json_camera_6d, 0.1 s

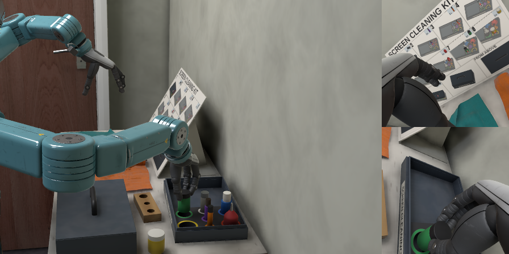R -18 164 1299, -3 94 33, 47 -28 84, 24, tips 15 27 124, 21 66 125, 4 66 125. L -275 -116 1639, -3 94 33, -92 11 -39, 96, tips 15 12 123, 21 -106 124, 4 -106 125. Base. Camera 665, 3 -94 -33
{"right": {"position": [-0.018, 0.164, 1.299], "rotation": [-0.884, -0.175, 0.433, 0.466, -0.278, 0.840], "gripper": 0.024, "thumb": [0.015, 0.027, 0.124], "index": [0.021, 0.066, 0.125], "middle": [0.004, 0.066, 0.125]}, "left": {"position": [-0.275, -0.116, 1.639], "rotation": [0.398, 0.311, -0.863, -0.917, 0.105, -0.385], "gripper": 0.096, "thumb": [0.015, 0.012, 0.123], "index": [0.021, -0.106, 0.124], "middle": [0.004, -0.106, 0.125]}, "base": [0.000, 0.000, 0.000]}

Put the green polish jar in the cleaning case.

{"right": {"position": [-0.018, 0.164, 1.300], "rotation": [-0.884, -0.183, 0.431, 0.467, -0.278, 0.840], "gripper": 0.010, "thumb": [0.016, 0.041, 0.120], "index": [0.020, 0.056, 0.123], "middle": [0.004, 0.062, 0.123]}, "left": {"position": [-0.275, -0.115, 1.639], "rotation": [0.398, 0.311, -0.863, -0.917, 0.105, -0.385], "gripper": 0.096, "thumb": [0.015, 0.012, 0.123], "index": [0.021, -0.106, 0.124], "middle": [0.004, -0.106, 0.125]}, "base": [0.000, 0.000, 0.000]}
